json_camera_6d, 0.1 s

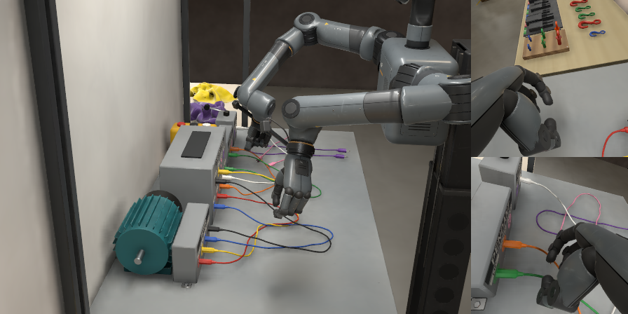R 53 -25 2000, -34 87 36, 45 -19 87, 11, tips 18 27 108, 26 64 109, 6 44 75, -13 40 67. L 94 124 1327, -37 81 46, -19 -55 82, 10, tips 17 -28 108, 26 -65 109, 6 -44 75, -13 -41 67. Base. Camera 847, 1 -92 -40
{"right": {"position": [0.053, -0.025, 2.000], "rotation": [-0.827, -0.458, 0.327, 0.451, -0.190, 0.872], "gripper": 0.011, "thumb": [0.018, 0.027, 0.108], "index": [0.026, 0.064, 0.109], "middle": [0.006, 0.044, 0.075], "ring": [-0.013, 0.040, 0.067]}, "left": {"position": [0.094, 0.124, 1.327], "rotation": [-0.910, -0.214, -0.355, -0.190, -0.546, 0.816], "gripper": 0.010, "thumb": [0.017, -0.028, 0.108], "index": [0.026, -0.065, 0.109], "middle": [0.006, -0.044, 0.075], "ring": [-0.013, -0.041, 0.067]}, "base": [0.000, 0.000, 0.000]}

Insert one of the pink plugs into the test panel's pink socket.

{"right": {"position": [0.081, -0.031, 2.001], "rotation": [-0.918, -0.383, 0.102, 0.213, -0.259, 0.942], "gripper": 0.010, "thumb": [0.018, 0.028, 0.108], "index": [0.026, 0.064, 0.109], "middle": [0.006, 0.043, 0.075], "ring": [-0.013, 0.040, 0.066]}, "left": {"position": [0.094, 0.124, 1.327], "rotation": [-0.910, -0.214, -0.355, -0.190, -0.546, 0.816], "gripper": 0.010, "thumb": [0.017, -0.027, 0.108], "index": [0.025, -0.065, 0.109], "middle": [0.006, -0.043, 0.075], "ring": [-0.013, -0.041, 0.067]}, "base": [0.000, 0.000, 0.000]}
